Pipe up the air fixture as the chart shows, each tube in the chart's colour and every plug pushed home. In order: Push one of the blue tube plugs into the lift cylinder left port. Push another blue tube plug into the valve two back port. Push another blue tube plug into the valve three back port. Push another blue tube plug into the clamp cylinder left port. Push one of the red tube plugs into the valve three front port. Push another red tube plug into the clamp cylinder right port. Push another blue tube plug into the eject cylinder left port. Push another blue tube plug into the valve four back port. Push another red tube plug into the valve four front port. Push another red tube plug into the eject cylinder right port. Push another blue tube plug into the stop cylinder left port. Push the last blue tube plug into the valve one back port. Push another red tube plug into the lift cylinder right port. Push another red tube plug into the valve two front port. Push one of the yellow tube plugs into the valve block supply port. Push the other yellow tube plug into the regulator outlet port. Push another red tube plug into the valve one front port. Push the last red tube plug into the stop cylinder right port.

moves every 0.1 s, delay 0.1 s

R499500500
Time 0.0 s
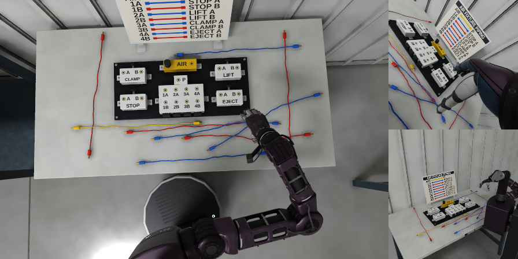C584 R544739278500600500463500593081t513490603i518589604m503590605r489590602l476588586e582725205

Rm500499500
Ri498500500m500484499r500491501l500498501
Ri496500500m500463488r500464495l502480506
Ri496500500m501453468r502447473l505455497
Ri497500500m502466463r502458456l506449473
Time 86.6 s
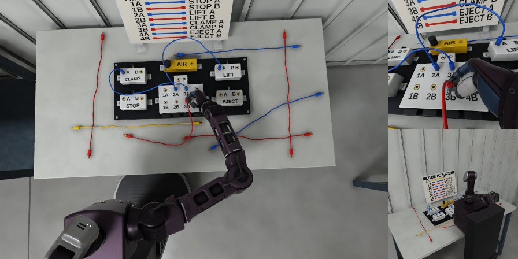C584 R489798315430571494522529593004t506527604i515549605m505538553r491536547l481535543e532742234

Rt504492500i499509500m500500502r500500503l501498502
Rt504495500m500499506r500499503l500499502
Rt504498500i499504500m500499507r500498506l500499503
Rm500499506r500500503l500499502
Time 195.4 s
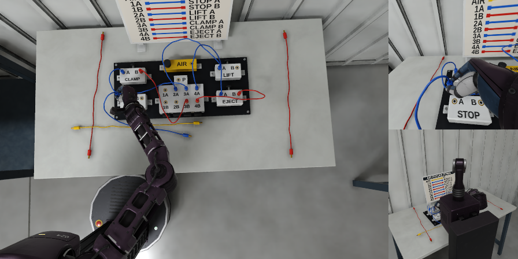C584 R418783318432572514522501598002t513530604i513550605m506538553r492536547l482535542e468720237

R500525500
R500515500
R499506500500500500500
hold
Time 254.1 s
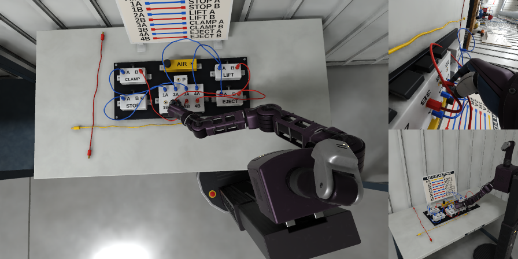C584 R476796313496561580400498496003t512528604i513550606m506538553r492536547l482535543e565750288

Rt503521492i504478491
R500505500t504523490i505476489
R501506500t504526489i505474487
R501507501
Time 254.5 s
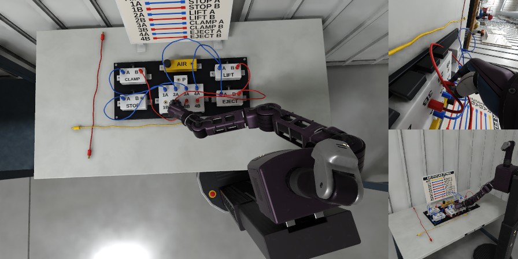C584 R476797313496560580400498496002t511529604i513549606m506538553r492536547l482535543e565750288

R502508501e499499502
R502509501e498498502
R502510502e499499501
R502511502e499500500
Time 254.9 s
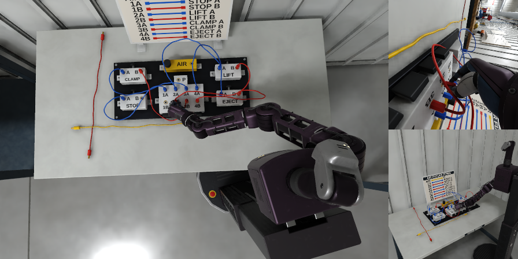C584 R476798313496560580400498496002t507530604i513550606m506538553r492536547l482535543e564749289

R502512502e498499501
R502510502e497498502
R502507502e497497503
hold
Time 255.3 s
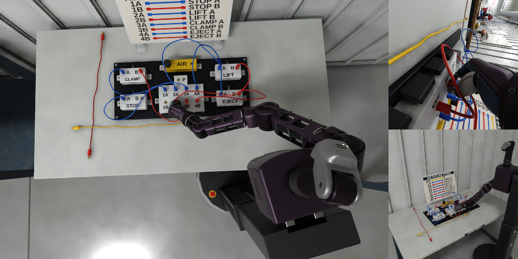C584 R476800313496560580400498496002t509530604i514549606m506538553r492536547l482535543e563749289

hold
hold
R501502501
R500500501e501502498
R500499501e501502498
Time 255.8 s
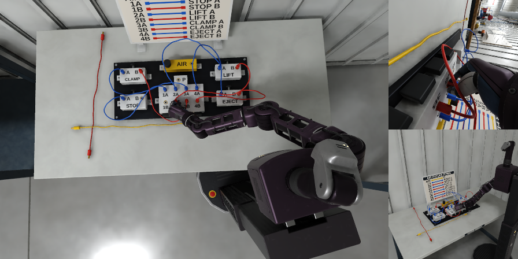C584 R476800313496560580400498496002t509529604i514549606m506538553r492536547l482535543e563749289

R500498501e501501498
R500499501t505518493i503481492m500500502r500500501l500500501
Rt503503498i500496497m500499505r500499503l500499502
Rt503493500i500507499m500497507r500498507l501498505
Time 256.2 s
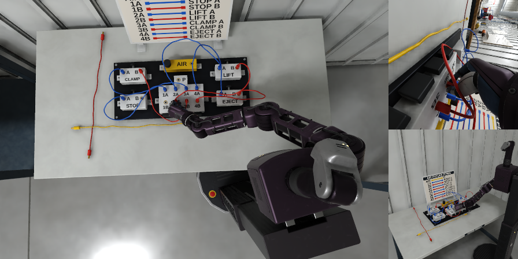C584 R476800313496561579400499496003t510528604i513550606m506538555r492535548l482534543e564749289

Rt503492500i500509500m499499507r500499504l501498506
Rt502492500i499509500
Rt500496500i499504500m500500502r500500502
Rt500499500i499500500m500500501
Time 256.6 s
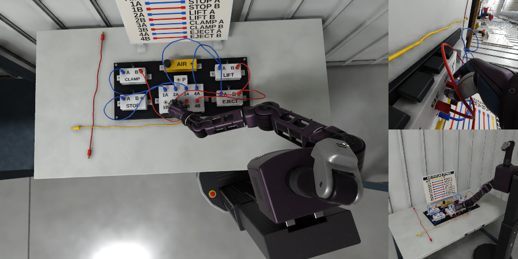C584 R476800313496561580400499496015t513520604i513559605m505536562r492534554l482532549e564749289

Ri500499500m500500501l500500501
Rr500500502
Rt500501500r500500501
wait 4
R500500499
hold
hold
R500493500e503502501
R500485500e506503501
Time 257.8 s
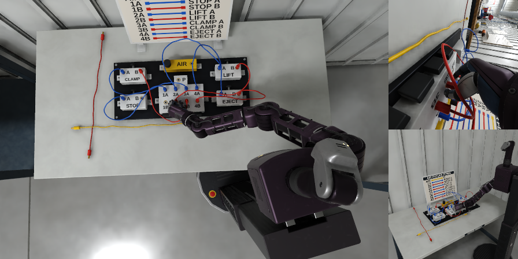C584 R476800313496561580400499496014t513521604i513558605m505536562r492534555l482532550e564749289

R500480501e506502503
R500480502t500504500i500496500
R501485502
R500491501i500496500
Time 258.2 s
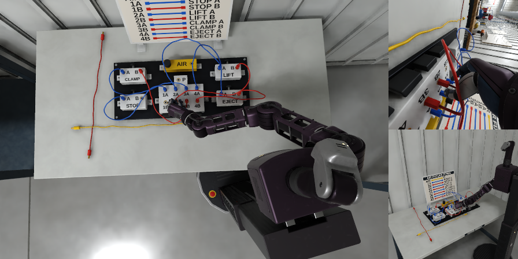C584 R476793313496561579400499496011t513523604i513556605m505536562r492534555l482532550e566749291

Rt500503500i500496500
Rt500503500i500496500
Ri500496500
R500501499t500503500i501496500
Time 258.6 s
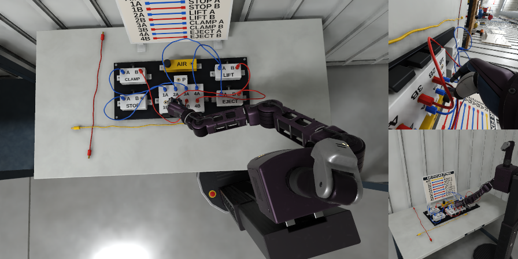C584 R476791314496561579400499496005t513527604i513552605m505536562r492534555l482532550e566749291

Rt500503500i501496500
R500503499t499503500i500496500
R500504500t499503500i500496500
R500507500t500504500i500496500
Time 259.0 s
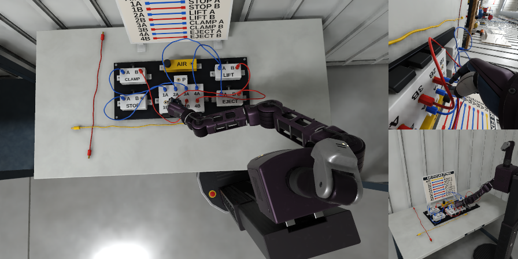C584 R476792314496561579400499496000t513530604i514547605m505536562r492534555l482532550e566749291

R500508500t500504500i500495499
R500510499t501504500i501494499
R500510500t501505500
R500511500t502506500i501494498
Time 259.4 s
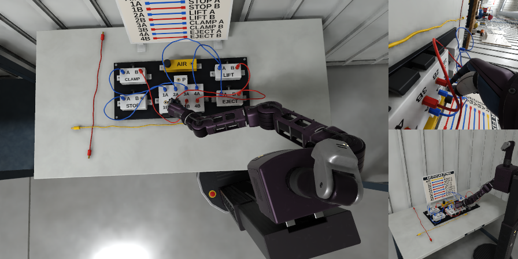C584 R476794313496560580400498496000t511532605i514545606m505536562r492534555l482532550e565750289

R501512501t502507500i501493498
R502513501t503507498i502491498
R502512502t504511496i502487496m500500498r500500499l500501499
Rt506513496i503483494r500500498l500500498
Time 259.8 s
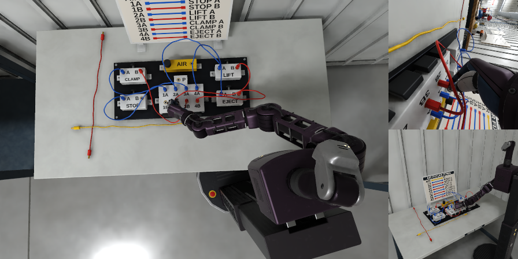C584 R476796313495560580400498496000t505533605i514548607m505536562r492534555l482532550e565750288

Rt509514496i503482493m500500497r500500497
Rt509515496i503481493m500500497l501500498
Rt510516495i503480492r500500498l501501498
R502505504t510517495i503479491m500500497r500500498
R502502503t510518495i502478491l500500498
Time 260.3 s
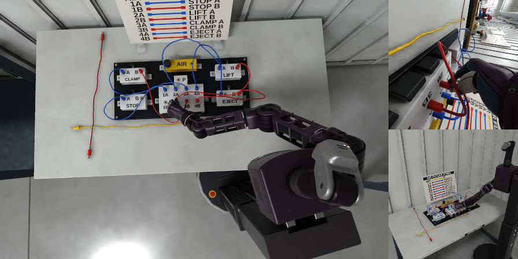C584 R476796313495560580400498496000t504535604i515547607m505537558r492534552l483533547e565750288

R503499504t510519494i504477490m500500498r500501498l500500498
R503497504
Rt509516494i504479491
R502498503t508504498i502492496m500500502r500500502l500500501
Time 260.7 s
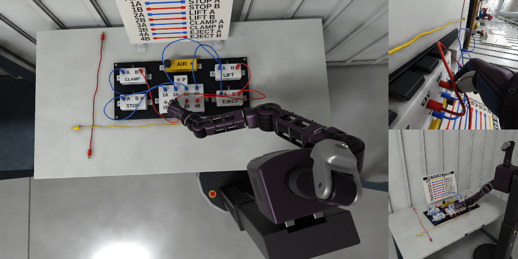C584 R476796313496561579400498496000t506535604i513546606m505537556r492535550l482533545e565750289

R502499502t507491500i500506499m500500505r500499504l500500503
Rt506486500i499511499m500500505r500499503
Rt505486500i498511499m500500504
Rt503490499r500500502l500500501
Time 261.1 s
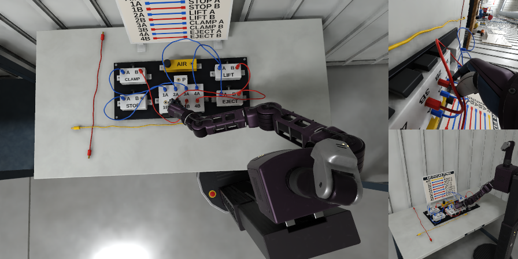C584 R477795314496561580400499496007t512525604i513554605m505536561r492534553l482533548e565750289

Rt500497500i499502500l500500501
Rl500500501
Rt499502500i500499500r500500501l500500501
Rl500500501
Rt500501500
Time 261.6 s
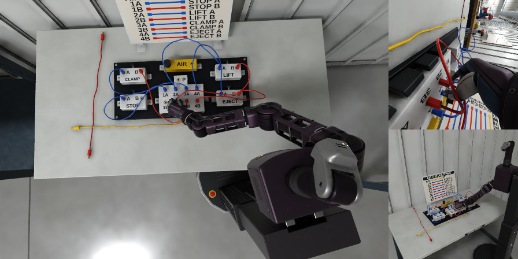C584 R476796314496561579400499496014t512521604i512558605m505536562r492534555l482533550e565750289

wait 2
R500493494
R501485488
R501474483
R501466483e501496507
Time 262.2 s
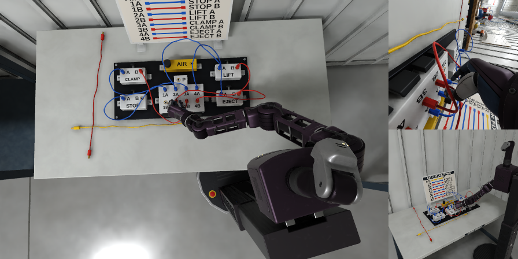C584 R477791310496561579400499496014t512521604i512558605m505536562r492534555l482533550e566750289

R500454485
R500447488
R500443491
R500447494
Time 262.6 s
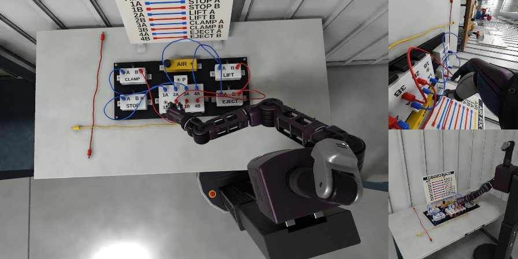C584 R477772305496561579400498496014t512521604i512558605m505536562r492534555l482533550e565747293

R500458497
R500470498
R500485500
hold
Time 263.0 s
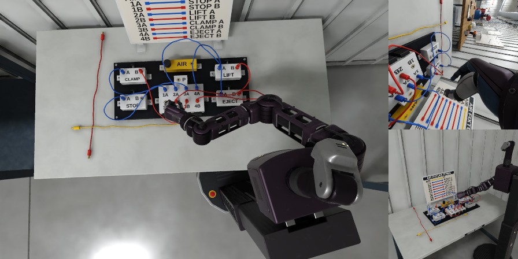C584 R477759304496561579400499496014t512521604i512558605m505536562r492534555l482533550e563744295

hold
hold
hold
B501504502
B504512504
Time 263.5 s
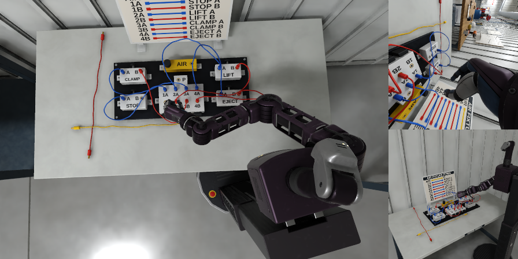C584 R477759304496561579400498496014t512521604i512558605m505536562r492534555l482533550e562744295

B507521507
B510530511
B513537514
B515545517
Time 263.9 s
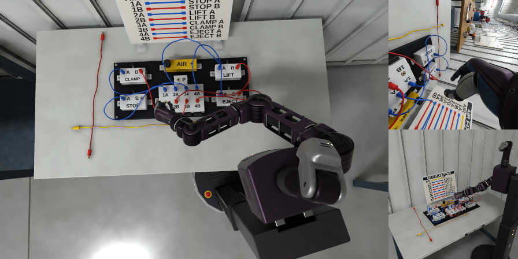C584 R463759302494561579400499493014t512521604i512558605m505536562r492534555l482533550e548744296

B517552519
B518558521
B520563523
B521565524
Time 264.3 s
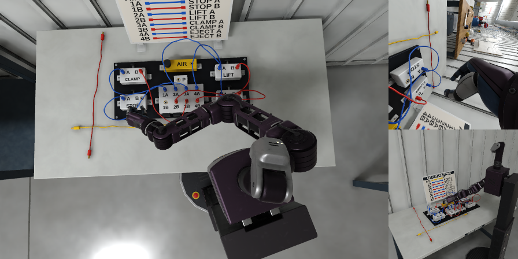C584 R434759297489561579401499487014t512521604i512558605m505536562r492534555l482533550e520744295

B522568526
B523569526
B523571526
B522570525
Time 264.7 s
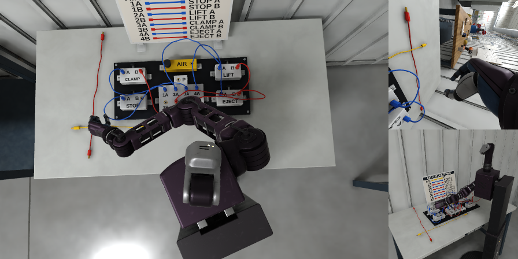C584 R398759289483561578402499480014t512521604i512558605m505536562r492534555l482533550e485744293

B521567525
B521565524
B520560522
B518555520
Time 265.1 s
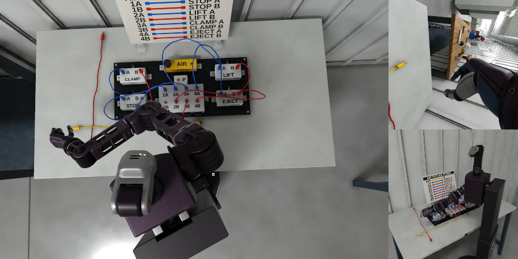C584 R366759278478561576404499473014t512521604i512558605m505536562r492534555l482533550e452744288

B516548518
B514542516
B511534513
B508525510
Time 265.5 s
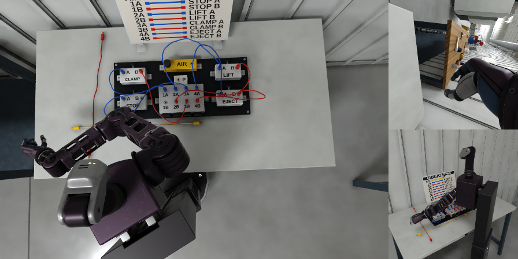C584 R345759269475561575405499469014t512521604i512558605m505536562r492534555l482533550e430744284

B506517506
hold
hold
hold
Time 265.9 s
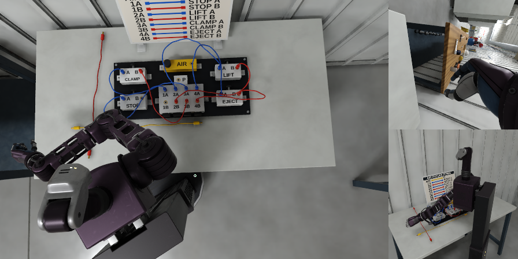C584 R340759267474561575405499468014t512521604i512558605m505536562r492534555l482533550e425744283

hold
hold
hold
R504504502500495499500
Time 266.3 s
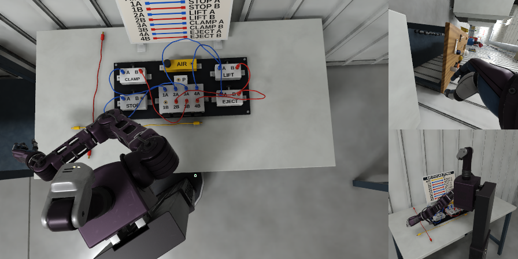C584 R340759267474561575405499468014t512521604i512558605m505536562r492534555l482533550e425744283

R510509506499488499500
R518516513499480497500
R523521517498473496500
R527525519498468496500
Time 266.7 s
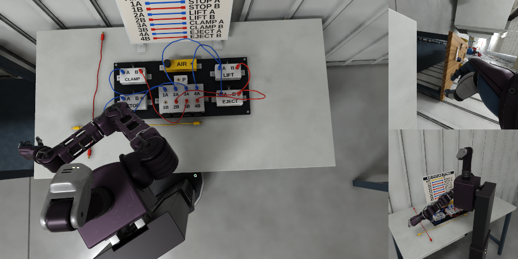C584 R345764271459562567415501447014t512521604i512558605m505536562r492534555l482533550e435744294

R529527520497465496500
R530528521497464495500
R529528521496464495500e524446552
R527527520496465495500
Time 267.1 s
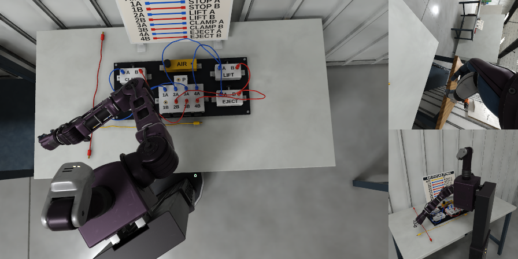C584 R356775277438567541448503415014t512521604i512558605m505536562r492534555l482533550e450732313

R524526519496467495500
R522526521497468496500
R520527523498469496500e447435496
R519533523499473496500e459471487
